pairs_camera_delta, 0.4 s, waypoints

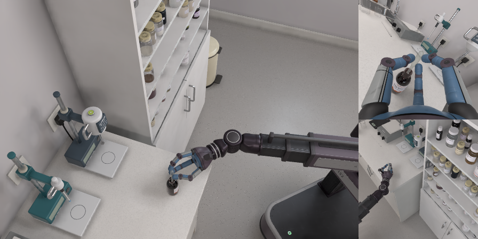R -21 185 1195, -88 42 -23, -48 -71 51, 16, tips 0 -17 146, 13 9 145, -13 8 145. Camera 2139, -1 -57 -82

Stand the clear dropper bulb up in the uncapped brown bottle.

position x=+0 y=+3 z=+4 rotation rx=-0.2 ry=-0.3 rz=+0.2 grip=-15 thumb thumb_x=+0 thumb_y=+2 thumb_z=-1 index index_x=-1 index_y=-2 index_z=-1 middle middle_x=+1 middle_y=-3 middle_z=+0
